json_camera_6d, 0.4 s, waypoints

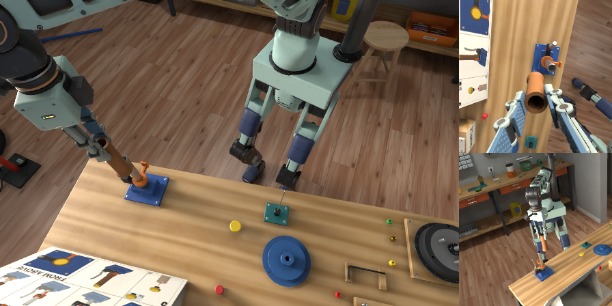R -265 -16 530, 5 50 86, -20 -84 50, 31. Base. Camera 1574, -5 -51 -86
{"arm": {"position": [-0.265, -0.016, 0.530], "rotation": [-0.979, 0.199, -0.055, -0.199, -0.841, 0.503], "gripper": 0.031}, "base": [0.000, 0.000, 0.000]}

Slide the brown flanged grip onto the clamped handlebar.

{"arm": {"position": [-0.282, -0.041, 0.559], "rotation": [-0.979, 0.198, -0.055, -0.198, -0.842, 0.502], "gripper": 0.023}, "base": [0.000, 0.000, 0.000]}
